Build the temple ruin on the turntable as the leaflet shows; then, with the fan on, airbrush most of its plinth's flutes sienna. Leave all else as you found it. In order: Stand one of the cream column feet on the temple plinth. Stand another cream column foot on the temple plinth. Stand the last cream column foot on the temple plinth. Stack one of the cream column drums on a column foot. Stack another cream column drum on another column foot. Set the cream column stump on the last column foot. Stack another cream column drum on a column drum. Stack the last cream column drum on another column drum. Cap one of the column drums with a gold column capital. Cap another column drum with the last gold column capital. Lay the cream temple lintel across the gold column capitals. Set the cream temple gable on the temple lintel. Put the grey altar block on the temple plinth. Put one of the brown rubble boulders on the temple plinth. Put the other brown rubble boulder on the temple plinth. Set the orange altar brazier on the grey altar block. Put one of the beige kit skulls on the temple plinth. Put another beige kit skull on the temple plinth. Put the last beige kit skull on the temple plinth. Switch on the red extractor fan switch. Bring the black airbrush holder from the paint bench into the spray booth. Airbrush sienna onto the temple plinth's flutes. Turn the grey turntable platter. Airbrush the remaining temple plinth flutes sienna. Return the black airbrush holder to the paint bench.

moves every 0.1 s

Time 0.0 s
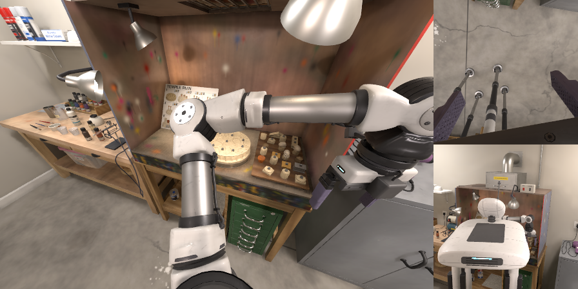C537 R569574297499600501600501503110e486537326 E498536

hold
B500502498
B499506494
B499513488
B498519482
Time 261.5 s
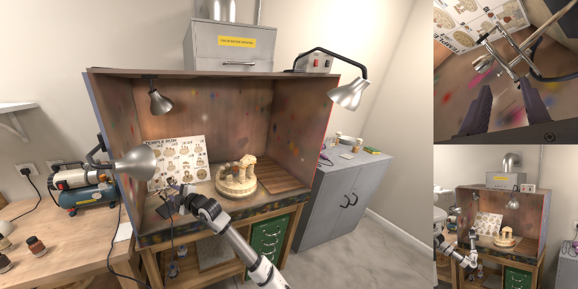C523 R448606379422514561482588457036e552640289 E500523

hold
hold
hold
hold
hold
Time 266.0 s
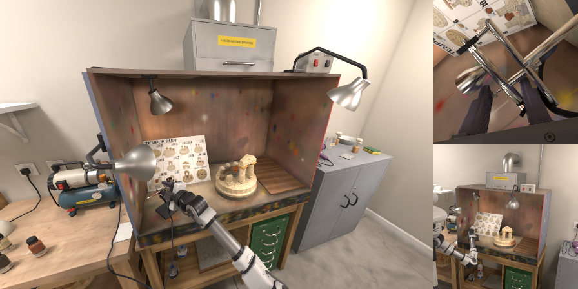C523 R435609389422509562478589460036e543641298 E500523

R497501502503500504500
R499500501
hold
R500500500500500500464
hold
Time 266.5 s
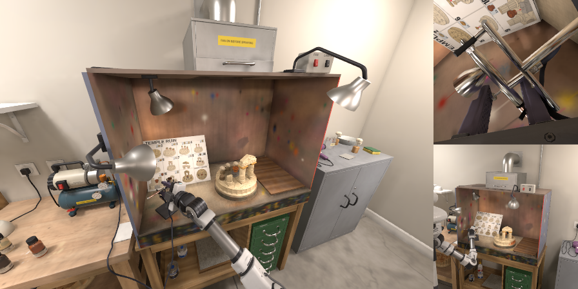C523 R435609389421506562476589462036e541643297 E500523

hold
hold
hold
hold
hold
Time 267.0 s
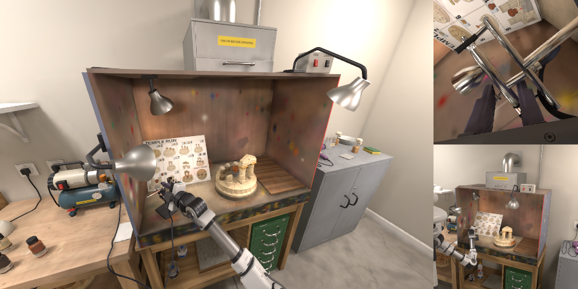C523 R434608389421505562477590462027e541643297 E500523

hold
R501502501498501501500
R501504501497501502500
R501506501495500503500
R501507502492500505500
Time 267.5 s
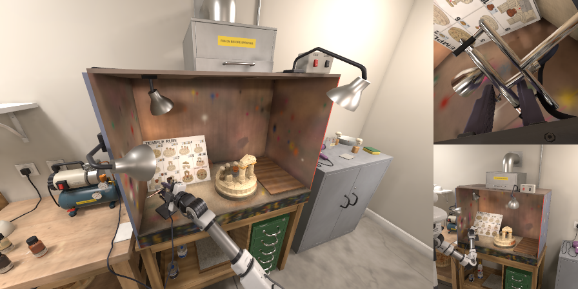C523 R435609389421505562474588460028e541644297 E500523

R501507502491501505500
R500505501494501503500
R500504501
R500503501498500501500
hold
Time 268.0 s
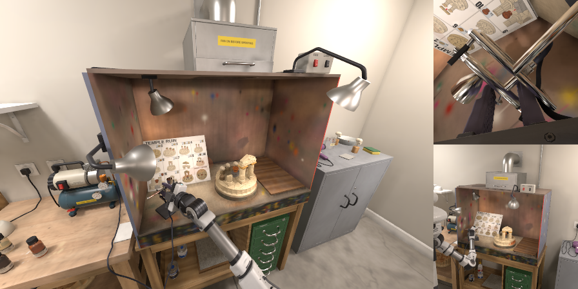C523 R435610389422505562470584455028e540645296 E500523

hold
R501497502496499505500
R502491504492498509500
R502488504488499511500
R501486502488500511500
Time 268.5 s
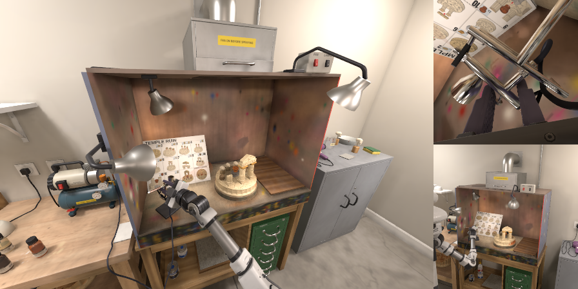C523 R435606390420503560460573444028e539645297 E500523

R500481500491500509500
R501476500495500505500
R505472499498498501500
R511472497500495499500
R521480494500491498500
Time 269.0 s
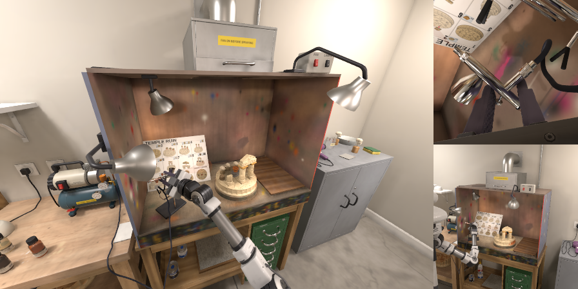C523 R439593389417503555460567437028e541639301 E500523

R530492493499488499500
R534503504498491500500
R533511520498496501500
R530518533497500502500
R529521539497502502500
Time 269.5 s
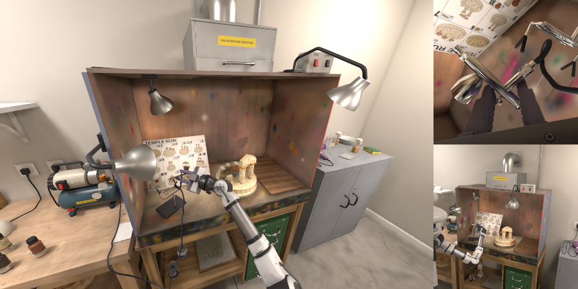C523 R456597398412504547466563431028e548635299 E500523

R527523541497505501500
R525525542498507501500
R522526542499512500500
R518526540500517499500
R515524537501519498500
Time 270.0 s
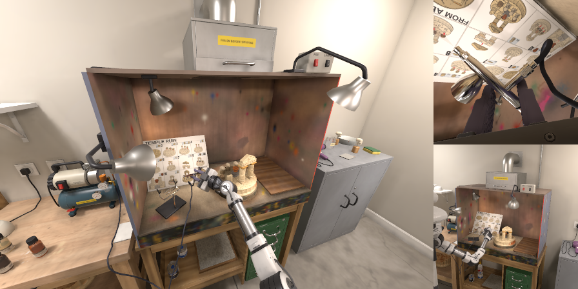C523 R468611421423505564452562438028e544636302 E500523

R512522533502519498500
R507516528502519498500e493503502
R502509521501519498500e486508502
R499502513502518498500e476518499
R498498506502516499500
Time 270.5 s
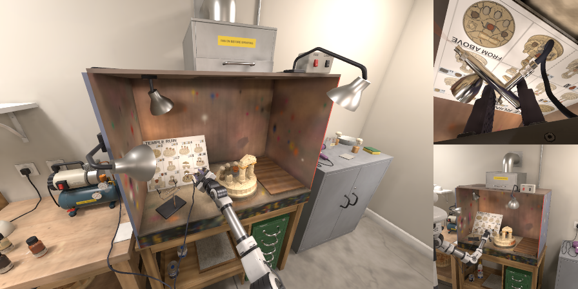C523 R471617432449505586437565458028e537640303 E500523

R497498495
R496498485501501500500
R497497480501497500500
R497498478500496500500
R498499478500495500500
